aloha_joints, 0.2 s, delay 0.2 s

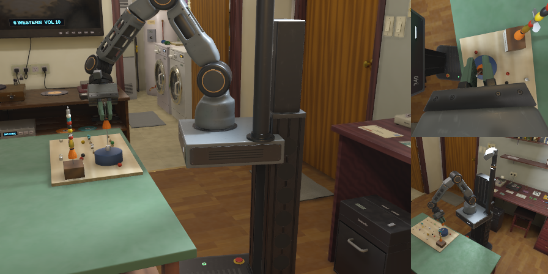R joints 14 24 116 41 67 38, 426 23 177, -14 65 -74, 98 21 0, 14. Torso joints 519. Base. Camera 289 1415 516, -13 -95 -29, -99 14 0
[0.248, 0.424, 2.025, 0.707, 1.174, 0.667, 0.15, 0.519, 0.000, 0.000, 0.000]

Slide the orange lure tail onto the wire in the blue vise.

[0.247, 0.552, 2.030, 0.750, 1.071, 0.570, 0.11, 0.519, 0.000, 0.000, 0.000]
